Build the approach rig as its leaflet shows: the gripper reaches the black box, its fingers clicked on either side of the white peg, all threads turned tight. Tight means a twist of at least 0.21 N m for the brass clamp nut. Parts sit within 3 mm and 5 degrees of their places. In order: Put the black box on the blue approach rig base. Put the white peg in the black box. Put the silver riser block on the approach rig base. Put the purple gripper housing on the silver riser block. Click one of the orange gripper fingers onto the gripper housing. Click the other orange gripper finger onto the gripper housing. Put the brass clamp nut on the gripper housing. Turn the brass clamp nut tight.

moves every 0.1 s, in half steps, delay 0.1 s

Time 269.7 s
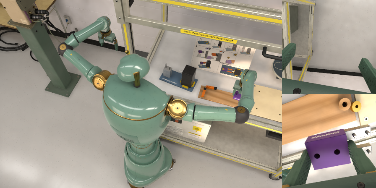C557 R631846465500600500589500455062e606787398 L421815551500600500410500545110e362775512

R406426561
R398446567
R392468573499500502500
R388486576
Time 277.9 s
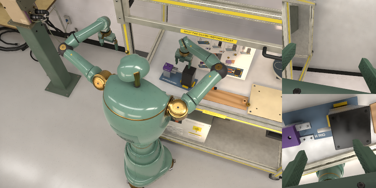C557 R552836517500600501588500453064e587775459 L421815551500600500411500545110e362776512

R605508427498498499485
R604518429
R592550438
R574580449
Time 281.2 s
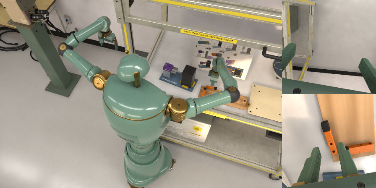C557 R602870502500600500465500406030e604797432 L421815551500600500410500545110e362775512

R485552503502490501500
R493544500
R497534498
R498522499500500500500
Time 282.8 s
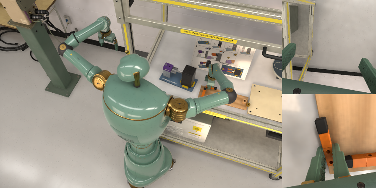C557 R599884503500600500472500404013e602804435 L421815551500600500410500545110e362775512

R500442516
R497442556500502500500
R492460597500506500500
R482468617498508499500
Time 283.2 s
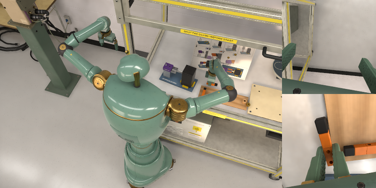C557 R599875508500600500471500404013e601800439 L421815551500600500410500545110e362775512

R471468620501508498500
R455464608502510497500
R439460596501510498500
R418460577501510498500
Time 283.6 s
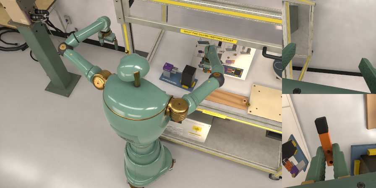C557 R593868533500600499465499406013e586799463 L421815551500600500410500545110e362775512

R400460555503510499500
R390462528503510499500
R383464505501510498500
R384466485500508500500
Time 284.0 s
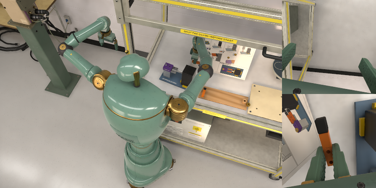C557 R573860546501600500458500409013e574796474 L421815551500600500411500545110e362775512

R386470473499508502500
R410478472499506502500
R433486477499504502500
R467494485
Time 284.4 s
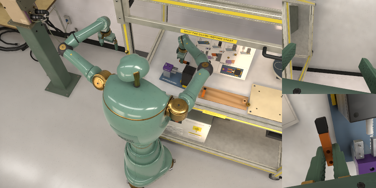C557 R549854542501600501453501412013e573791474 L421815551500600500410500545110e362775512

R490498494
hold
hold
R485504477
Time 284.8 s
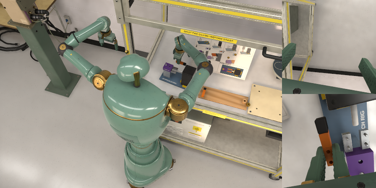C557 R545853540501600500452500412013e573791475 L421815551500600500411500545110e362775512

R474508457
R478508459
R487506471
R494510487
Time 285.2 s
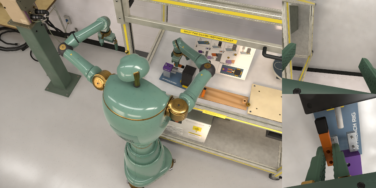C557 R541855534501600501452501412013e577792472 L421815551500600500410500545110e362775512

R498514496
R500514500
R500512500
hold
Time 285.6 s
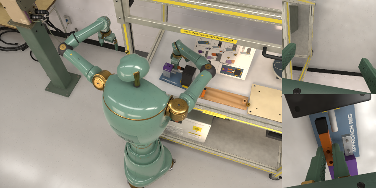C557 R540857533501600500452500412013e577793472 L421815551500600500410500545110e362775512

hold
hold
R499506497
R501512498
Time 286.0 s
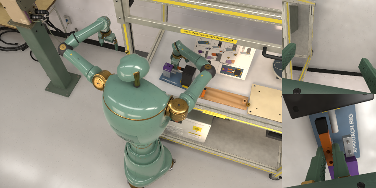C557 R540858533501600500452500412013e577794472 L421815551500600500411500545110e362775512

R501512498
R500514500
R500518500
R500518500
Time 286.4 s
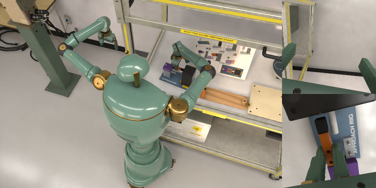C557 R540860533500600501452500412013e577795472 L421815551500600500411500545110e362775512

hold
hold
R500508500
R500500500
R500496500
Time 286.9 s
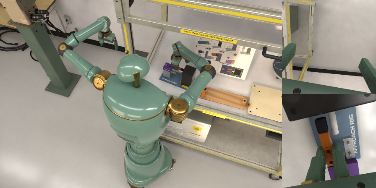C557 R540860533500600500452500412013e577795472 L421815551500600500411500545110e362775512

R498492499
R498492499
hold
hold
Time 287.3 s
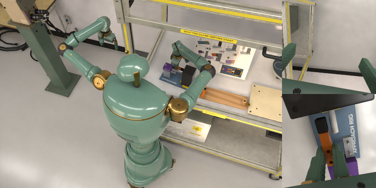C557 R540858533501600500452500412013e577794472 L421815551500600500410500545110e362775512

hold
R500504500
R499510497
R499514497
R498516499
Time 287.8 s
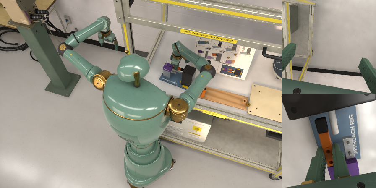C557 R540859533501600500452501412013e577794472 L421815551500600500411500545110e362775512

R498520499500500500500
R498520499
hold
hold
R498508499
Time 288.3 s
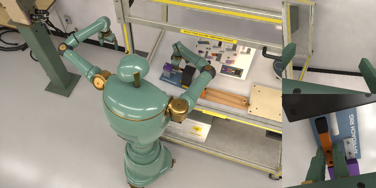C557 R541860533500600501452501412013e577795471 L421815551500600500411500545110e362775512

R498500499
R498494499
R498490499
R498488499
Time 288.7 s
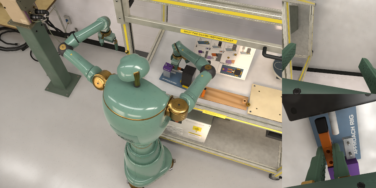C557 R541860533501600500452501412013e577795472 L421815551500600500410500545110e362775512

hold
hold
hold
R498498499502498501510
hold
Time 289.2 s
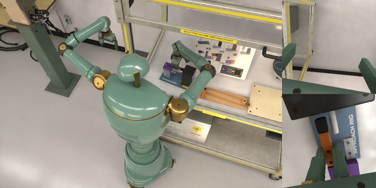C557 R541859533501600500452501412013e577794472 L421815551500600500410500545110e362775512

hold
hold
hold
hold
R498468499
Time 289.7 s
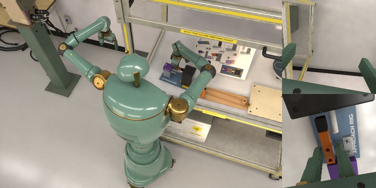C557 R540858533500600501453501412023e577794471 L421815551500600500410500545110e362775512

R502434497500500500540
R521416484503498506540
R542414469505498515540
R566436451508496521539
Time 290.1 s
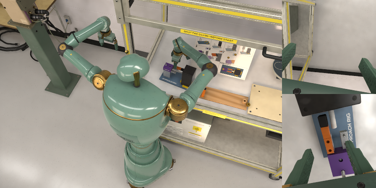C557 R542847531499600502453501412063e580788469 L420815551500600500411500545110e362775512

R586466437510496527500
R593486432511496529500
R596494431511496532500
R593496432512496530500
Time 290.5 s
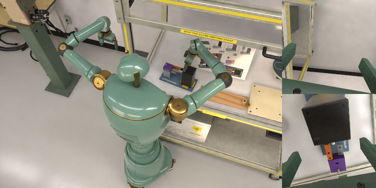C557 R558838519480598510455500410102e597788448 L421815551500600500411500545110e362775512

R594498430512496530500
R594500430512496530500
R593504432512496530500
R588526438512496528500
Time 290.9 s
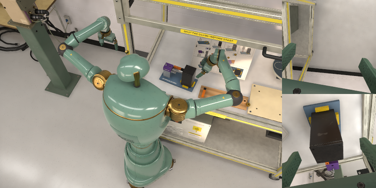C557 R578837504458589518458499409102e606794423 L421815551500600500410500545110e362775512

R576556445511498525500
R560582457509498519500
R547600467506498513500e497530485
R538608471505498512500e497530501
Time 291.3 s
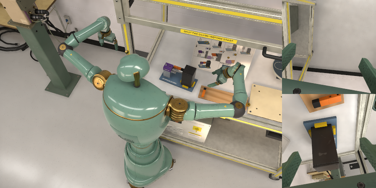C557 R595848492442578524461499408102e607800410 L421815551500600500410500545110e362775512

R534606474506500510500
R529588478505500508500
R521562484503500506500
R510532492
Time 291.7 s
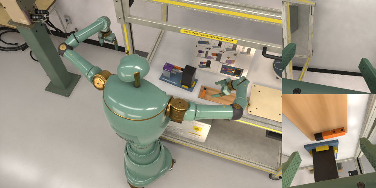C557 R603870486436572527462500408102e606807411 L421815551500600500411500545110e362776512

hold
R500500500
hold
R497500501
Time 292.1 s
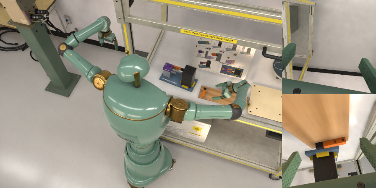C557 R604874485434570527461500408102e606809413 L421815551500600500411500545110e362776512

R482500508
R463502515
R448510521
R445516523
